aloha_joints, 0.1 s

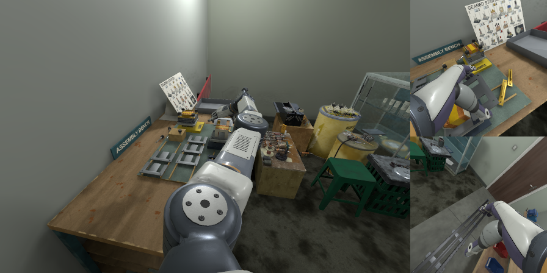R joints 96 15 -73 84 -121 94 -117, 625 1 275, 0 0 -100, 100 0 0, 96, tips 15 -12 123, 21 106 124, 4 106 125, -13 107 122, -28 104 102. L joints 82 55 89 22 -119 -59 94, 281 963 123, 16 40 -90, 88 -47 -6, 96, tips 15 9 123, 23 -122 116, 3 -110 126, -13 -106 122, -38 -122 87. Torso joints 672. Base. Head 83 31. Camera 61 90 556, 10 85 -52, 99 -12 0
[1.430, 0.966, 1.552, 0.380, -2.081, -1.032, 1.645, 1.00, 0.015, 0.009, 0.123, 0.023, -0.122, 0.116, 0.003, -0.110, 0.126, -0.013, -0.106, 0.122, -0.038, -0.122, 0.087, 1.678, 0.255, -1.271, 1.459, -2.104, 1.645, -2.037, 1.00, 0.015, -0.012, 0.123, 0.021, 0.106, 0.124, 0.004, 0.106, 0.125, -0.013, 0.107, 0.122, -0.028, 0.104, 0.102, 0.672, 0.000, 0.000, 0.000, 1.450, 0.549]

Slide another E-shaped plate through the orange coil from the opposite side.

[1.378, 0.948, 1.575, 0.403, -2.060, -1.005, 1.657, 0.99, 0.014, 0.002, 0.124, 0.023, -0.123, 0.115, 0.004, -0.106, 0.127, -0.012, -0.102, 0.123, -0.038, -0.122, 0.087, 1.677, 0.256, -1.271, 1.460, -2.104, 1.644, -2.038, 1.00, 0.015, -0.012, 0.123, 0.021, 0.106, 0.124, 0.004, 0.106, 0.125, -0.013, 0.107, 0.122, -0.028, 0.104, 0.102, 0.672, 0.000, 0.000, 0.000, 1.449, 0.549]
